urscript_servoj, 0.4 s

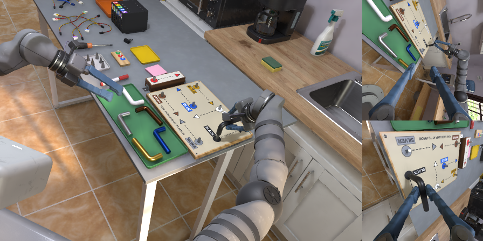R joints 82 26 -71 40 -109 74 -154, 821 -243 98, 44 38 -81, 49 66 57, 17. L joints 67 50 -52 105 -105 68 -146, 606 114 227, 38 -74 -56, -9 -63 77, 42. Camera -53 -272 841, 72 17 -67, 36 -92 15
servoj([1.4271, 0.4565, -1.2404, 0.6961, -1.9026, 1.2969, -2.6830]) # right
rq_move(219) # right
servoj([1.1665, 0.8741, -0.9068, 1.8322, -1.8244, 1.1917, -2.5529]) # left
rq_move(168) # left

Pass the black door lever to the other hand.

servoj([1.4068, 0.4583, -1.2306, 0.6963, -1.8933, 1.2734, -2.6867]) # right
rq_move(255) # right
